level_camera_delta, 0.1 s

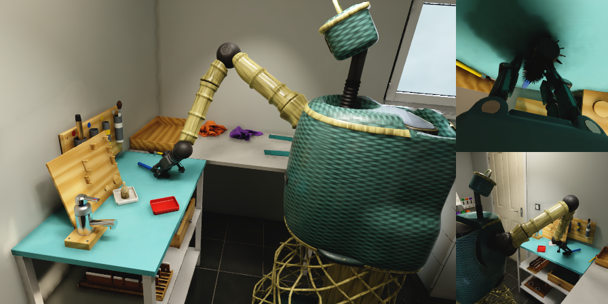R -306 698 1301, -59 71 40, -56 0 -83, 47. Base. Camera 731, 3 40 91, 100 -7 0

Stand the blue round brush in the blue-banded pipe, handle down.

R500500500500500500460 B500500500
